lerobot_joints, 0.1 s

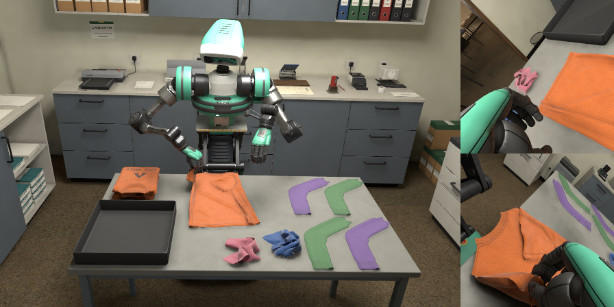R joints 20 49 -29 118 79 -78 -49, 360 -141 88, 1 -2 -100, 1 100 -2, 0, tips 17 45 121, 22 59 126, 4 56 125, -12 51 122, -28 53 110. L joints 41 30 -24 112 43 -96 13, 501 142 225, -4 2 -100, -90 43 5, 37, tips 15 -21 125, 21 -73 125, 4 -73 125, -13 -73 122, -28 -75 110. Torso joints 317. Base. Camera 2068 -86 1012, -90 6 -44, 5 100 3
{"right_j1.pos": 20.2, "right_j2.pos": 49.3, "right_j3.pos": -28.7, "right_j4.pos": 118.0, "right_j5.pos": 79.0, "right_j6.pos": -78.2, "right_j7.pos": -49.1, "right_grip.pos": 0, "right_thumb_x.pos": 17.4, "right_thumb_y.pos": 45.3, "right_thumb_z.pos": 121.2, "right_index_x.pos": 21.8, "right_index_y.pos": 58.9, "right_index_z.pos": 125.9, "right_middle_x.pos": 3.9, "right_middle_y.pos": 55.8, "right_middle_z.pos": 124.7, "right_ring_x.pos": -12.3, "right_ring_y.pos": 51.0, "right_ring_z.pos": 122.1, "right_little_x.pos": -27.6, "right_little_y.pos": 52.9, "right_little_z.pos": 109.5, "left_j1.pos": 41.3, "left_j2.pos": 29.9, "left_j3.pos": -24.0, "left_j4.pos": 112.4, "left_j5.pos": 42.6, "left_j6.pos": -95.9, "left_j7.pos": 12.8, "left_grip.pos": 38, "left_thumb_x.pos": 15.1, "left_thumb_y.pos": -21.1, "left_thumb_z.pos": 124.6, "left_index_x.pos": 21.0, "left_index_y.pos": -72.5, "left_index_z.pos": 125.3, "left_middle_x.pos": 3.5, "left_middle_y.pos": -72.8, "left_middle_z.pos": 125.2, "left_ring_x.pos": -12.5, "left_ring_y.pos": -73.3, "left_ring_z.pos": 122.0, "left_little_x.pos": -27.6, "left_little_y.pos": -75.1, "left_little_z.pos": 109.6, "t1.pos": 317.0, "forward.pos": 0.0, "left.pos": 0.0, "turn_left.pos": 0.0}

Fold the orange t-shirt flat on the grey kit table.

{"right_j1.pos": 23.7, "right_j2.pos": 46.8, "right_j3.pos": -30.9, "right_j4.pos": 118.7, "right_j5.pos": 78.2, "right_j6.pos": -81.0, "right_j7.pos": -46.9, "right_grip.pos": 0, "right_thumb_x.pos": 18.5, "right_thumb_y.pos": 65.8, "right_thumb_z.pos": 110.9, "right_index_x.pos": 20.1, "right_index_y.pos": 40.5, "right_index_z.pos": 118.5, "right_middle_x.pos": 4.6, "right_middle_y.pos": 49.3, "right_middle_z.pos": 121.3, "right_ring_x.pos": -12.3, "right_ring_y.pos": 50.8, "right_ring_z.pos": 122.0, "right_little_x.pos": -27.6, "right_little_y.pos": 52.9, "right_little_z.pos": 109.5, "left_j1.pos": 41.2, "left_j2.pos": 29.9, "left_j3.pos": -24.0, "left_j4.pos": 112.4, "left_j5.pos": 42.6, "left_j6.pos": -95.8, "left_j7.pos": 12.8, "left_grip.pos": 38, "left_thumb_x.pos": 15.4, "left_thumb_y.pos": -21.3, "left_thumb_z.pos": 124.6, "left_index_x.pos": 21.0, "left_index_y.pos": -71.9, "left_index_z.pos": 125.2, "left_middle_x.pos": 3.6, "left_middle_y.pos": -72.1, "left_middle_z.pos": 125.1, "left_ring_x.pos": -12.5, "left_ring_y.pos": -72.5, "left_ring_z.pos": 121.9, "left_little_x.pos": -27.5, "left_little_y.pos": -74.5, "left_little_z.pos": 109.6, "t1.pos": 317.1, "forward.pos": 0.1, "left.pos": 0.0, "turn_left.pos": 0.0}
